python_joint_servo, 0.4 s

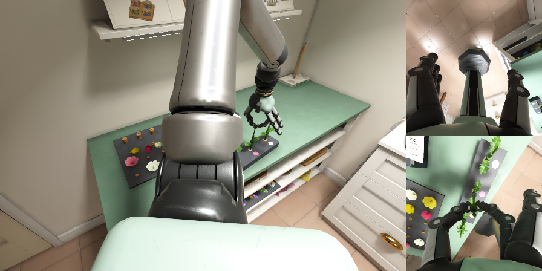R joints -3 135 -124 102 30 30 -75, -120 -713 183, -5 -9 -99, -92 39 1, 19, tips 0 -21 146, 23 92 138, 0 16 146, -23 95 136. L joints 137 13 -114 99 -71 44 -96, 484 33 333, 0 0 -100, 0 -100 0, 126, tips 0 76 145, 23 -74 147, 0 -74 147, -23 -74 147. Torso joints 669. Base. Head -86 41. Camera 58 -87 644, 5 -75 -65, -100 -7 0
right.servo_j([-0.047, 2.364, -2.170, 1.779, 0.525, 0.520, -1.306])
right.gripper.move(0.019)
right.move_thumb(0.000, -0.021, 0.146)
right.move_index(0.023, 0.092, 0.138)
right.move_middle(0.000, 0.016, 0.146)
right.move_ring(-0.023, 0.095, 0.136)
left.servo_j([2.395, 0.219, -1.991, 1.721, -1.236, 0.761, -1.682])
left.gripper.move(0.126)
left.move_thumb(0.000, 0.076, 0.145)
left.move_index(0.023, -0.074, 0.147)
left.move_middle(0.000, -0.074, 0.147)
left.move_ring(-0.023, -0.074, 0.147)
torso.move(0.669)
base.move(0.000, 0.000, 0.000)
head.move(-1.498, 0.710)

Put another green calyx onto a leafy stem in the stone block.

right.servo_j([-0.042, 2.349, -2.169, 1.779, 0.521, 0.505, -1.307])
right.gripper.move(0.004)
right.move_thumb(0.000, -0.017, 0.145)
right.move_middle(0.000, 0.011, 0.145)
right.move_ring(-0.023, 0.097, 0.135)
